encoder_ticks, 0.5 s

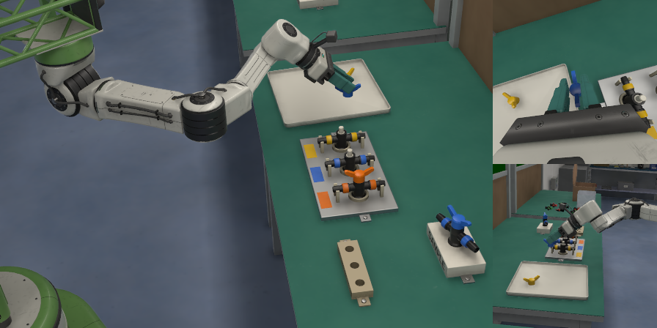R joints 69 90 -92 104 42 -74 -101, 950 -314 923, 61 -45 -66, -59 -80 0, 25. Torso joints 232. Base. Camera -158 -1506 1886, 43 68 -60, 80 -59 -8
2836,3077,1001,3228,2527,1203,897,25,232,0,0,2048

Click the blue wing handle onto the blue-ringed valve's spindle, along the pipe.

3039,3068,1006,3296,2561,1324,760,0,235,0,0,2048
